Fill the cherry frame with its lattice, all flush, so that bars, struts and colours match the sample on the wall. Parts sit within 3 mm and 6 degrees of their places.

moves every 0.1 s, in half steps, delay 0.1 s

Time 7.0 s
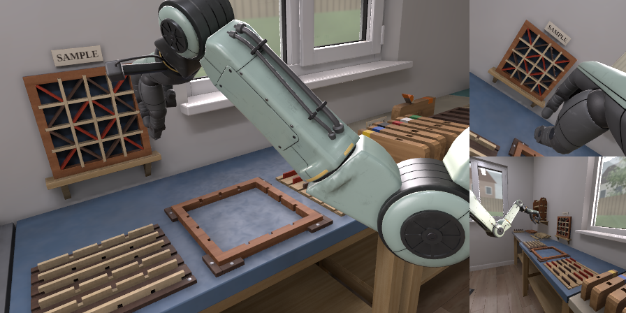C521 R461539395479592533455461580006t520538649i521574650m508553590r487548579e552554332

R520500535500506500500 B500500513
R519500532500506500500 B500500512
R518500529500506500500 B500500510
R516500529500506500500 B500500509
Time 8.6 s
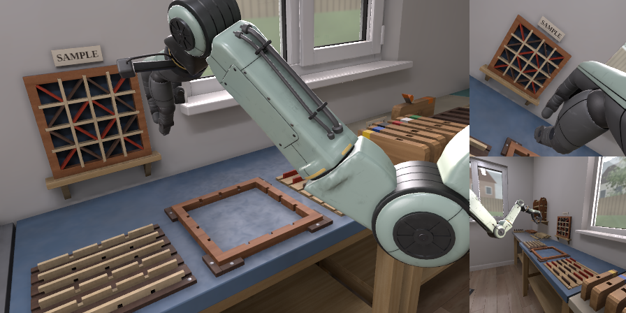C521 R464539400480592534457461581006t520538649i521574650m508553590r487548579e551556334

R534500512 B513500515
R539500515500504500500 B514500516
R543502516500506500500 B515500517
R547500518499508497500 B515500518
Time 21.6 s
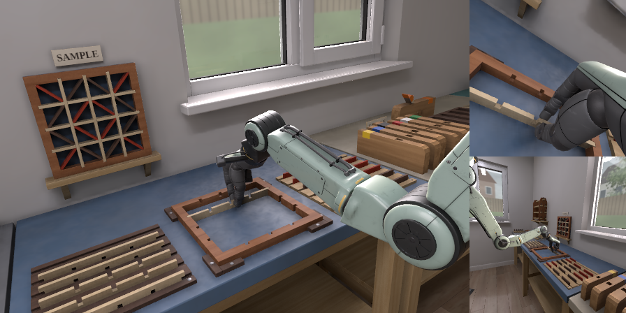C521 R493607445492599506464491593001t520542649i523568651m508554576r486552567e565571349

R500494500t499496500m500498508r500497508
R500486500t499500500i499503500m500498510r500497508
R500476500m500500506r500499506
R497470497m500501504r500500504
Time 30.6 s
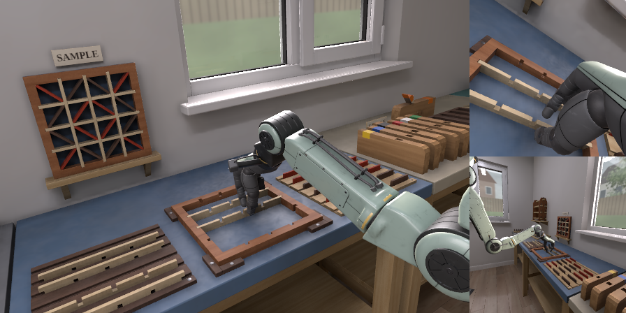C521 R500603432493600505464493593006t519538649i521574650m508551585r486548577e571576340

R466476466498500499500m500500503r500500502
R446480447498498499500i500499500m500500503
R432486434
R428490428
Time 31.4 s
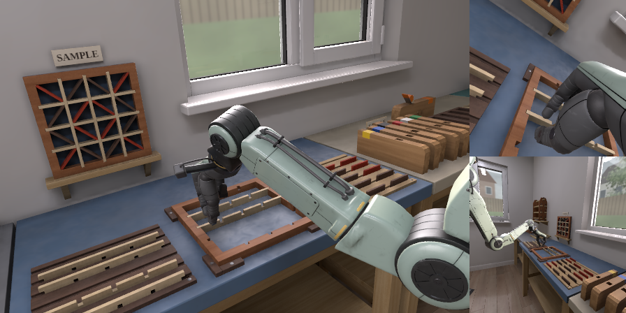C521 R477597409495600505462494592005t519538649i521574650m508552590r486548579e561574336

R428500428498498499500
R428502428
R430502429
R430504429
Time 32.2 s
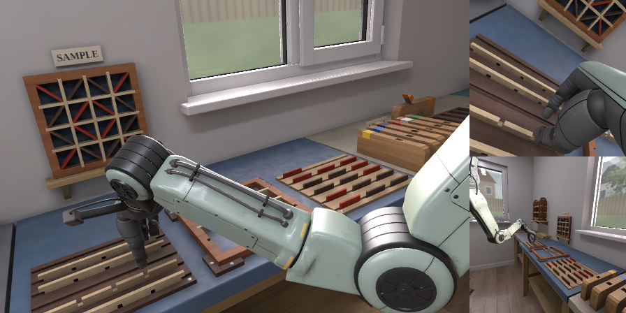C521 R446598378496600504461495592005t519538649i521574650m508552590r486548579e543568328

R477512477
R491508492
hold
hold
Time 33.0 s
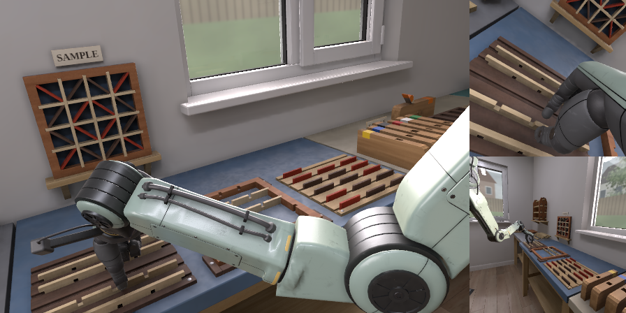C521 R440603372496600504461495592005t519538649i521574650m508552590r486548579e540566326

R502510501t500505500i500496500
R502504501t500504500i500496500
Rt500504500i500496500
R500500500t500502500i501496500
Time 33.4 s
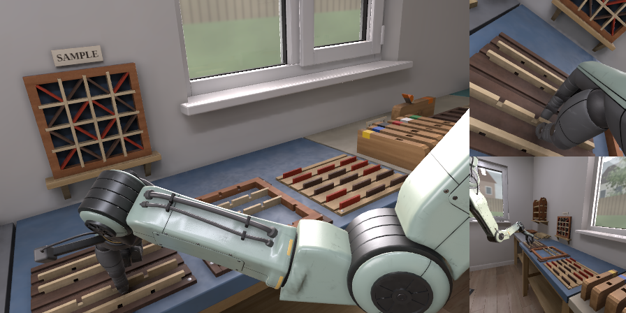C521 R440606372496600504461494592000t520544649i521569650m508552590r486548579e541567326

R500492500t500503499i500497499m500500499
R500480500t500508497i501493497m500500497r500501498
R500464500t501513495i502489495m500499496r500500496
R503454503i502489496m500500496
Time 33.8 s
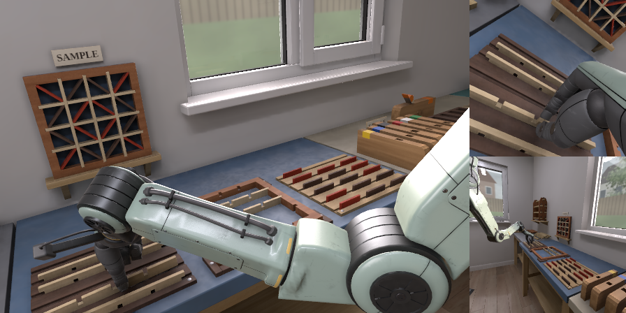C521 R440604372496600504461495592000t519545649i522568650m508552589r486548579e540566326

R518462514m500500496r500500497
R538474527m500500496r500500497
R560486543m500500496r500500497
R573490553m500500496r500501497
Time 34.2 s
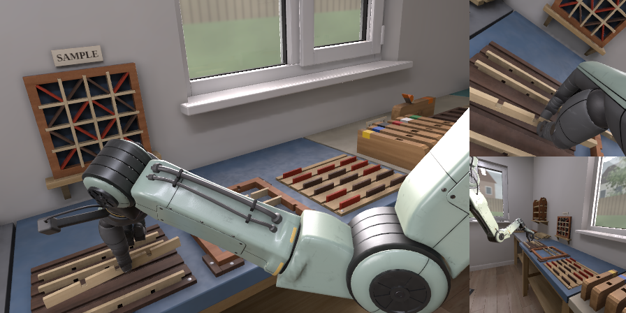C521 R444596375496600504461494592000t519546648i522568650m508552583r486549574e542567327

R581494556m500500496r500501497
R581496556
R581498556500500500500m500501497r500501497
R579500555499502502500
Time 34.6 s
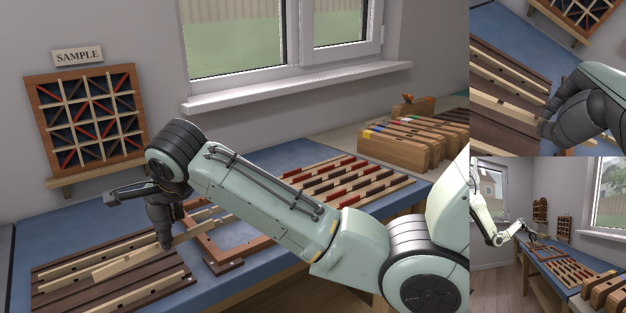C521 R461594387495600504461495592000t519546648i522568650m508552579r486550571e554572330

R579502555
R580504558m500501499r500502498
R580506558
R579506555
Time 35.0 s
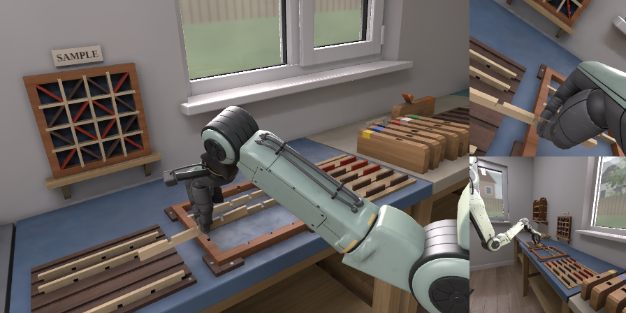C521 R479594400494600503462495592000t519546648i522568650m508553577r486551568e565576331

R579508555
R580510553500502500500
R572512550
R564514544
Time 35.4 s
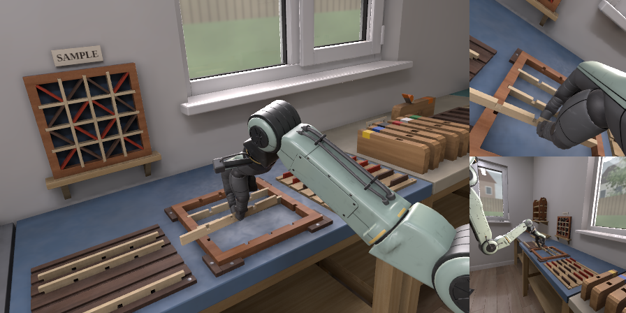C521 R499597413494600503462495592000t519546648i522568650m508554576r486552567e575578331

R545516532502500501500
R527514518
R512508507500500500500t502511497
hold
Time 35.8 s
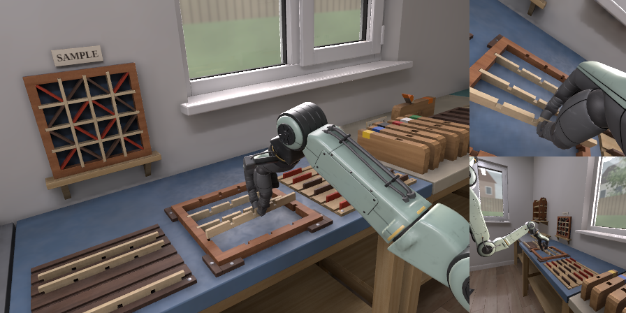C521 R508600419493600504462494592000t519546648i522568650m508554576r486552567e578579331

hold
R498500499
hold
hold
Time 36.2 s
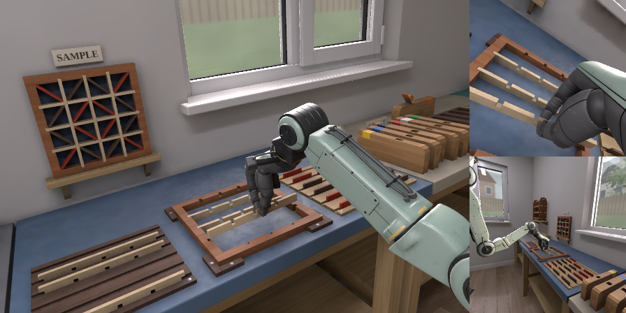C521 R508600419493600503462494592000t520546648i522568650m508554576r486552567e579579331

R501502498501502503500
R502506496503502503500
R502508496
R501508498502500501500
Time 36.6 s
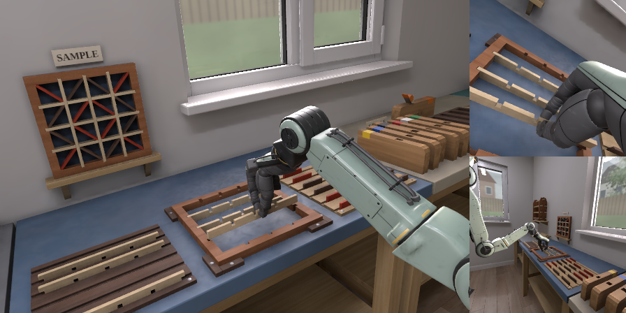C521 R508601419492600505463493593000t520546648i522568650m508554576r486552567e579579330

R498508499
R496506498
R496506498
R500508500499500502500
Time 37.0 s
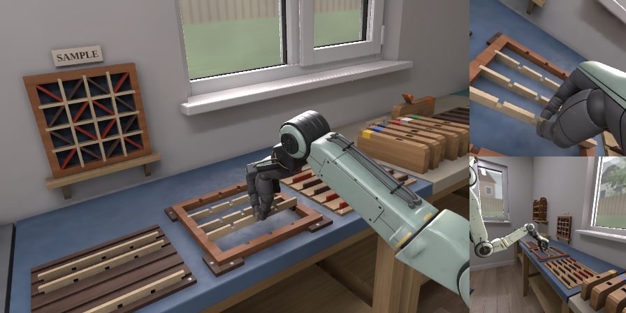C521 R508603419492600505463492593000t519546648i522568650m508554576r486552567e580579328

R502514501498500504500
R502520501498500504500
R502514501498500504500
hold
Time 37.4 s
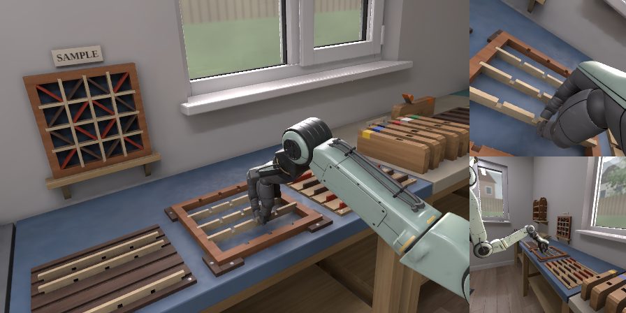C521 R508606419489599504463492593000t520546648i522568650m508554576r486552567e581579328

hold
hold
R500506500t502506498i501494498
R500510500t499500500i500499500
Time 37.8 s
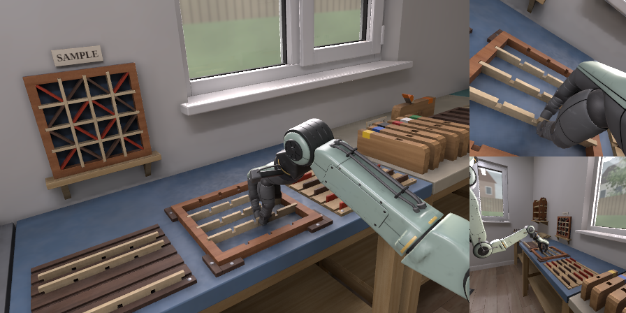C521 R508606419489599504463492593000t520546648i522568650m508554576r486552567e581580327

Rt500499500i500501500
hold
Rt500499500i500501500
Ri500501500
Rt500496500i499504500
hold
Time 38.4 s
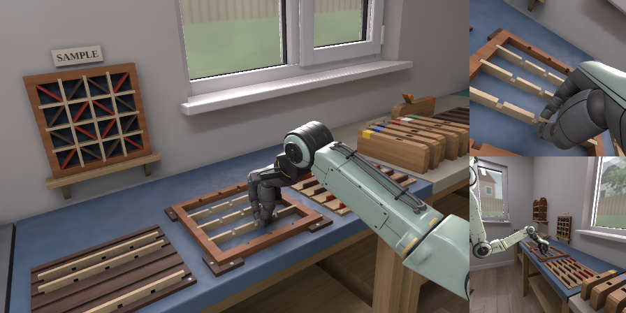C521 R508607419489599504463492593000t519544649i522570650m508554576r486552567e582580327

R500494500t500496500m500500502r500499502
R500484500m500498505r500498506
R499474502m500496507
R496470500m499500506r500499506
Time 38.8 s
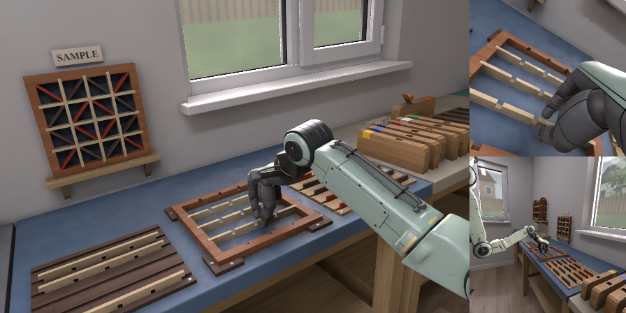C521 R508606419489599504463492593005t519540649i521574650m509553578r486551569e581580327

R477472492m500500504r500499506
R453476487501500498500m500500503r500499506
R430482481t500499500m500500503r500499504
R413488474501498498500m500500503r500499502
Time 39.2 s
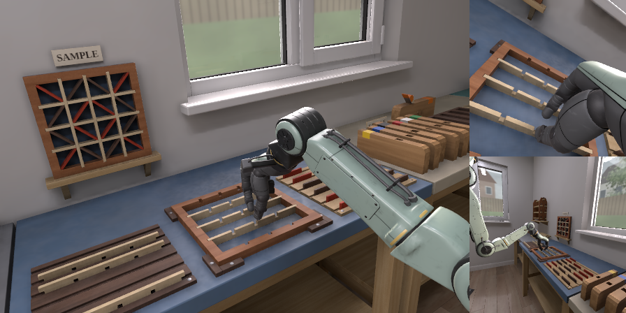C521 R503599418489599504463492593004t519539649i521574650m508552585r486549577e578579330

R405490473m500500503
R405492473503500499500m500500503
R407494474m500501502
R407494474
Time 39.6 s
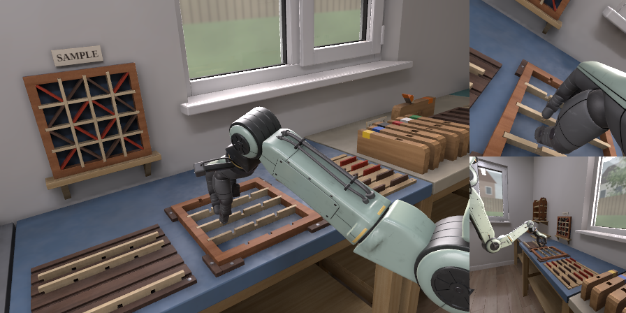C521 R483597412491599505463492592005t519538649i521574650m508551588r486548579e567576334

R407496474500498500500
R408498472503498499500
R405498473
R405500473
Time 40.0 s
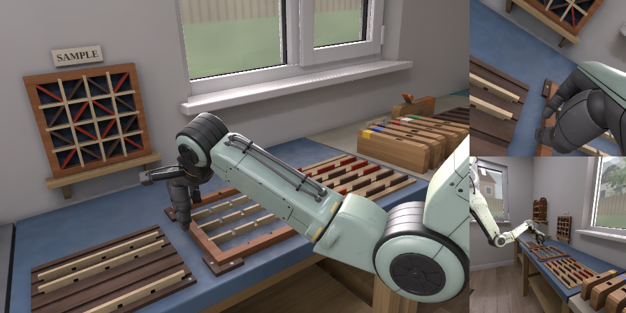C521 R462597406492599506462491592005t519538649i521574650m508552590r486548579e553571337

R407500474502498501500
R408502472
R407504474503500499500
R407506474
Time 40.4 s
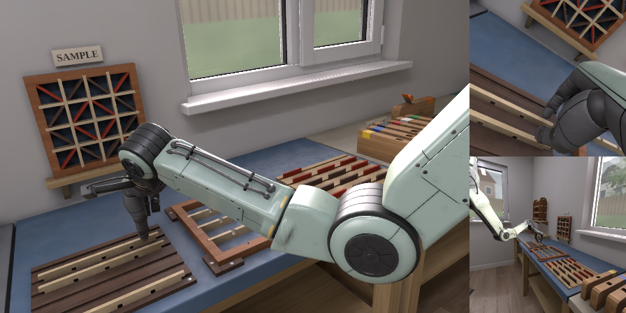C521 R441597400492599507462490592005t519538649i521574650m508552590r486548579e538563338

R415508475
R426510480
R447510486502498501500
R470510494
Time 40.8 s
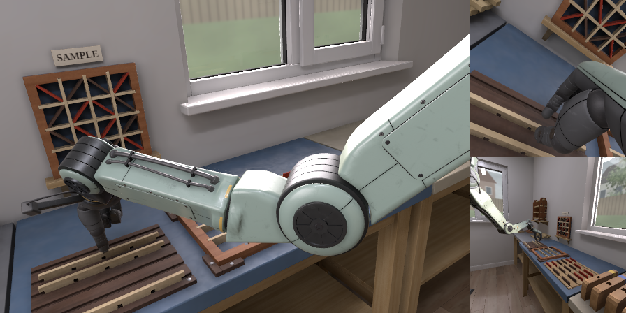C521 R422599395494599508462490592005t519538649i521574650m508552590r486548579e523551338

R488508497499500502500
hold
hold
R501514503496500498500
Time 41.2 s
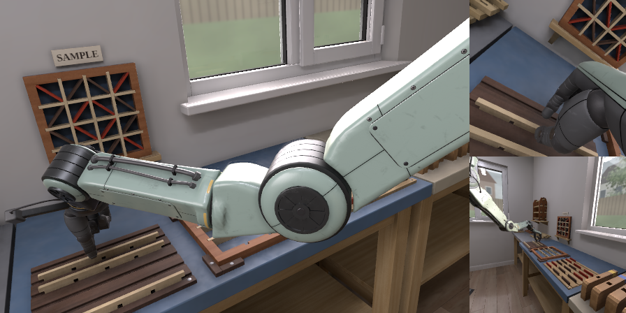C521 R418600394493599508461490592005t519538649i521574650m508552590r486548579e519547338

R499526502493500495500t500501500i500499500
R499526502493500495500t500505500i500496500
R500520500
Rt500505500i500495500
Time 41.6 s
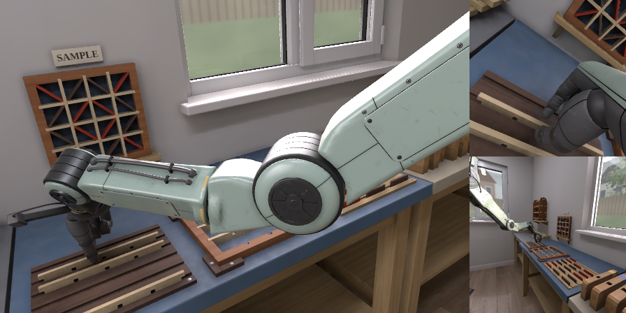C521 R418605394496600505461494592004t519540649i521573650m508552590r486548579e518545339

Rt500504500i500495500
R502502501t500504500i500495500
R500500500t500501499i500498499
R500492500t501506498i501494498m500500498r500500499
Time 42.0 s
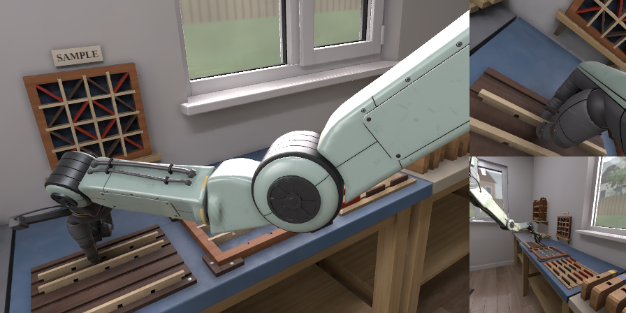C521 R418606394496600505461494592000t519544649i522568651m508552590r486548579e518545339

R500480500t502511496i502490496m500499496r500500496
R500464500t502513496i502488496
R504456502500498500500m500500496r500500496
R518464508500486500500t501512496m500500496r500500497
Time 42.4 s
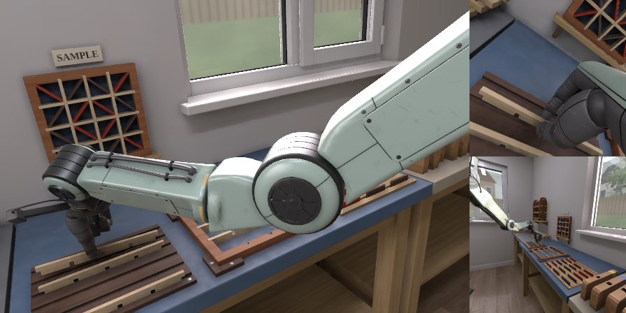C521 R418601394496600505461494592000t520545648i522567650m508552586r486548576e518545339

R539478516500474500500m500500496r500500497
R558488527500470500500m500500496r500501497
R569490531500468500500
R576494532501464498500m500500496r500501497
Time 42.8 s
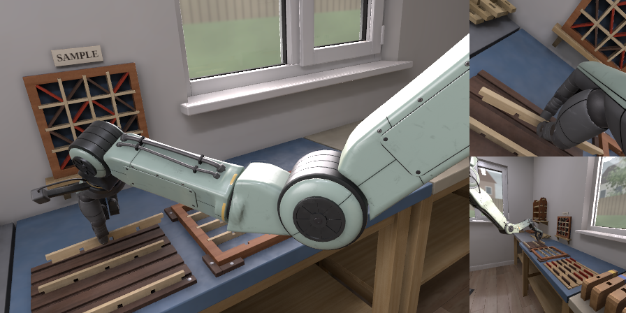C521 R425595397495600504447494584000t519545648i522567650m508552581r486549572e527554341

R577496533503462499500
R578498535500464500500m500501497r500501497
R580498536500464500500
R580500536500462500500
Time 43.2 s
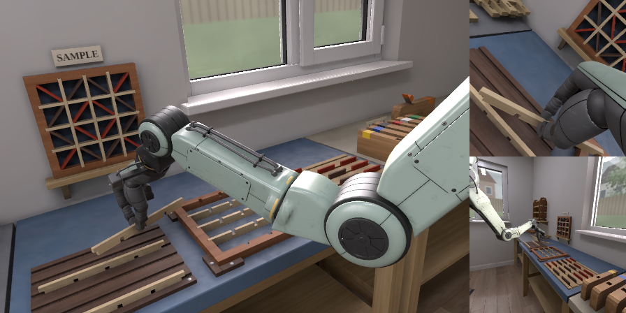C521 R442594405494600504426493566000t519545648i522567650m508552577r486550569e543564344

R578500535500462500500m500501499r500502499
R578500535501464498500
R578502535499464497500
R578504535499462497500
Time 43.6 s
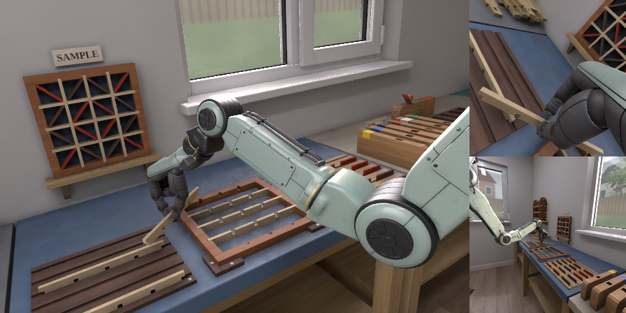C521 R460594412493600504410492542000t519545648i522567650m508554576r486552567e554568348

R580504536501462498500
R580504536500464500500
R578506535498464499500
R578508535499464497500
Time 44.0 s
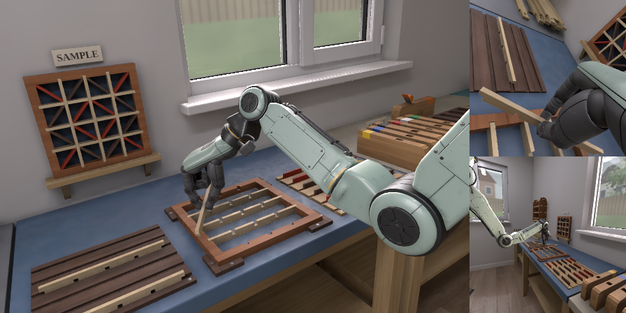C521 R478594420492600503401492515000t519545648i522567650m508554576r486552567e562568354

R579508538501462498500
R578508537501462498500
R578508535499464497500
R573510533499466497500
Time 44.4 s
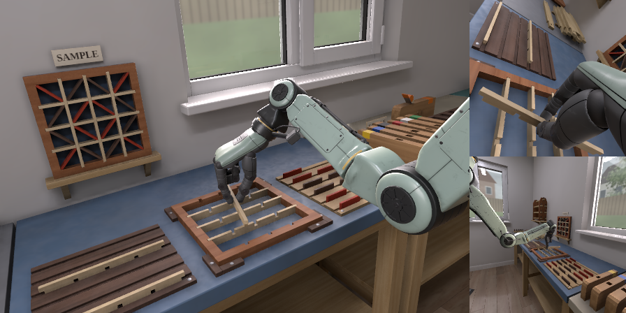C521 R495596427492600501401492486000t519545648i522567650m508554576r486552567e567566363

R566512530499468497500
R547512522501478498500
R529514512501488498500
R514510504
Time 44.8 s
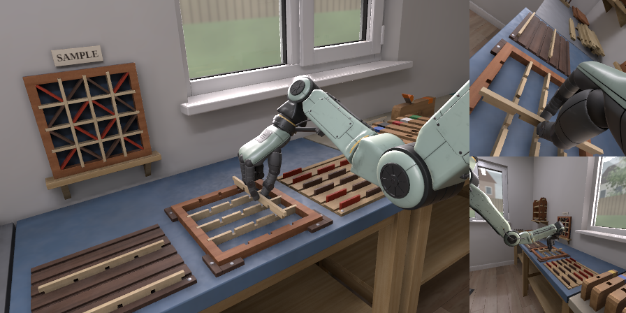C521 R510598434492600500407492464000t519545648i522567650m508554576r486552567e571561371

R504502502
hold
hold
R503508499503500503500
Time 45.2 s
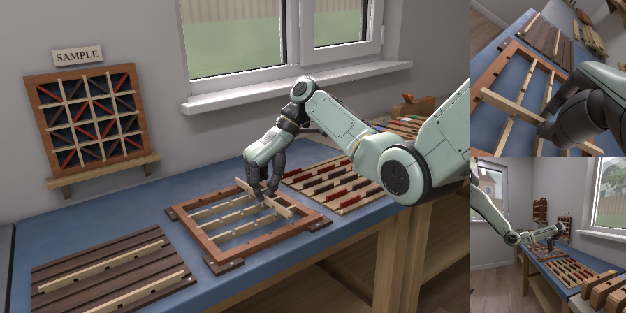C521 R512600434492600500408493462000t519545648i522567650m508554576r486552567e571561372

R503514497506500507500
R503516497
R503514499
R500514500
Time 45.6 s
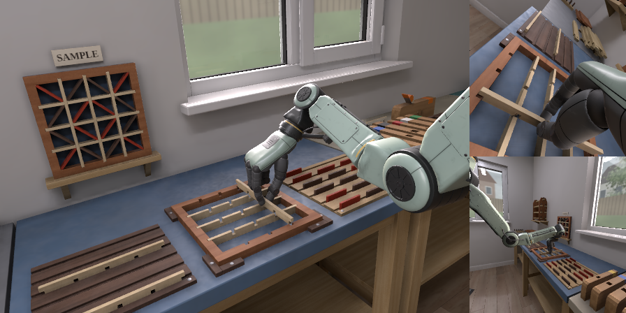C521 R512602434489599502408491462000t519545648i522567650m508554576r486552567e572563370

R500510500502500501500
R501506498
R502504496
R501504498498500499500
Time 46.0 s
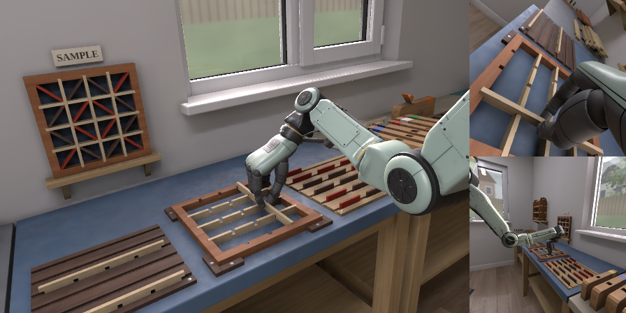C521 R512605434489599503408491462000t519545648i522567650m508554576r486552567e573563369

R500506500496500498500
R499510502496500498500
R499510502496500498500
hold
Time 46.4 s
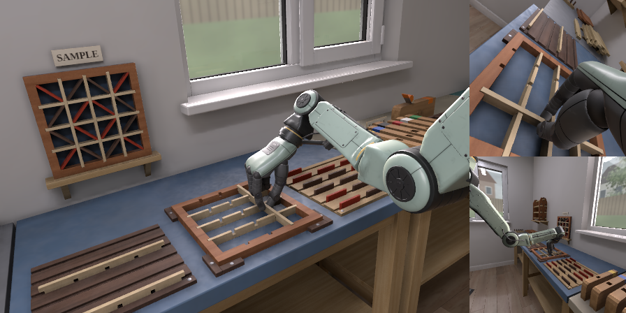C521 R512606434490600500408491462000t519545648i522567650m508554576r486552567e572563370

Rt502511497i502488496
R500500500
hold
Rt502509497i502491497
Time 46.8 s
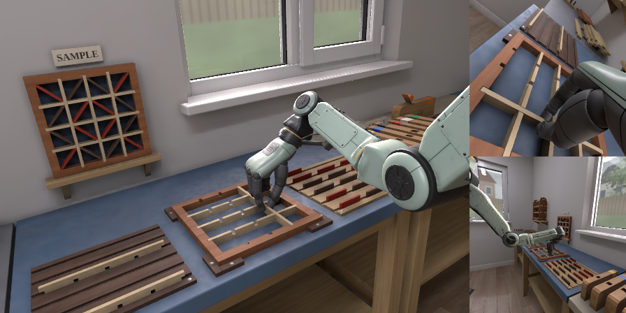C521 R512607434490600500408491462000t519545648i522567650m508554576r486552567e572562370

Rt501503499i501497499
R498502499t500499500i500501500
hold
Rt500499500
Ri500501500
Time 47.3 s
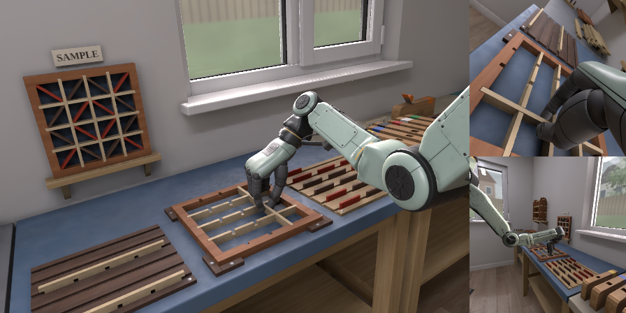C521 R512607434490600500408491462000t519543649i522568650m508554576r486552567e572562370

Rt500497500i499503500
Rt500495500i499505500
Rt500496500i499504500
R500494500t500498500m500498504r500498505
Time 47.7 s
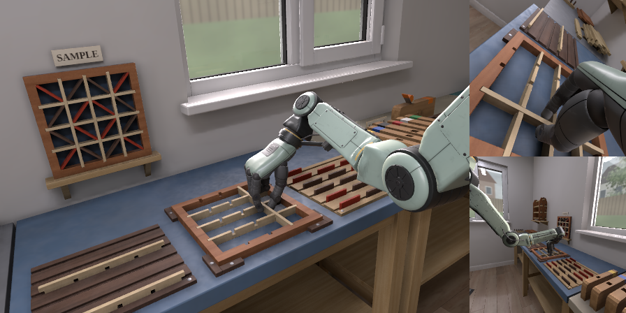C521 R512607434490600500408491462004t519540649i521572650m508554576r486552567e572563370

R500486500m500497506r500496508
R500474500m500499509r500497508
R498468499500502500500r500499506
R482472490500514500500m500500504r500500504
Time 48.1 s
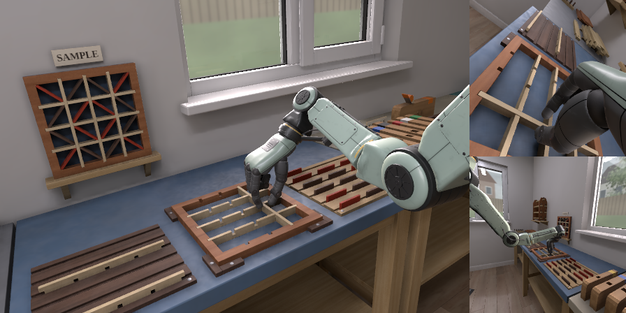C521 R512603434490600500408491462005t519539649i521573650m509552584r486549575e572562370

R464480478498524499500m499500503r500500503
R444486468498532499500m499500503
R429488461498536499500r500500501
R425490457497536501500m500501502
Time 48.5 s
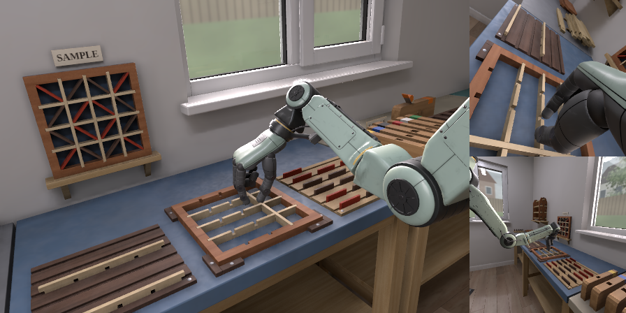C521 R502599429491600501402491481005t519539649i521573650m508552588r486549579e571565365

R425492457499536502500
R427494458499538502500
R427496458499538502500
R425496457500536500500
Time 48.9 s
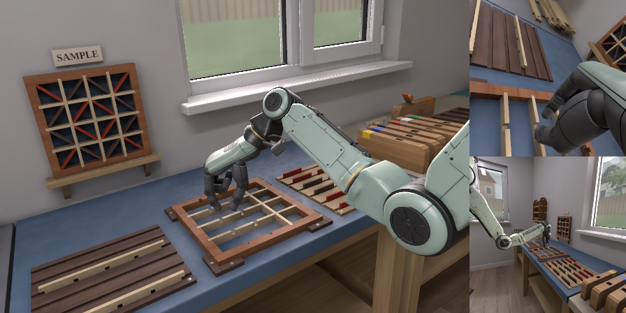C521 R486597420491600502401491510005t519539649i521573650m508553589r486549579e567570354

R425498457500536500500
R425498457499536502500
R425500457497536501500
R426500460498538499500
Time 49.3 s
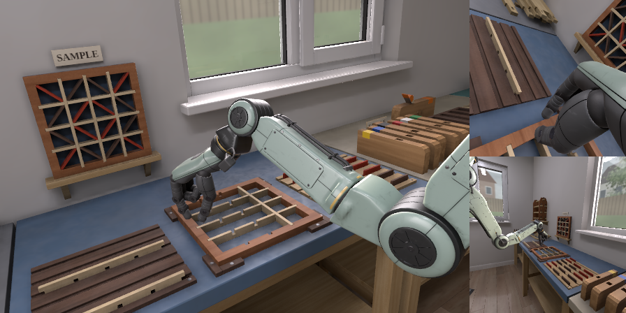C521 R469596410492600503408492537005t519539649i521573650m508553589r486549579e562571346

R426500460500538500500
R425500457499536502500
R425500457499536502500
R425502457500538500500
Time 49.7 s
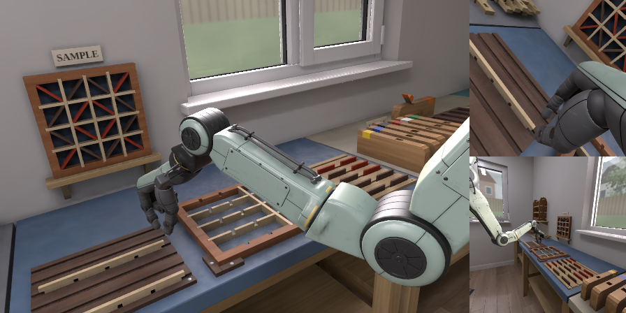C521 R450597400493600504425493565005t519539649i521573650m508553589r486549579e550568340

R424504459500538500500
R424504459500536500500
R427506458497536501500
R432508460497534501500
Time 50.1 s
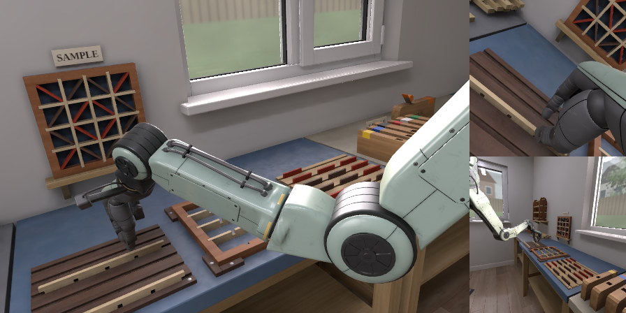C521 R435598392495600505443493582005t519539649i521573650m508553589r486549579e539563337

R440508466500530500500
R457510478500520500500
R475510487500510500500
R492506494
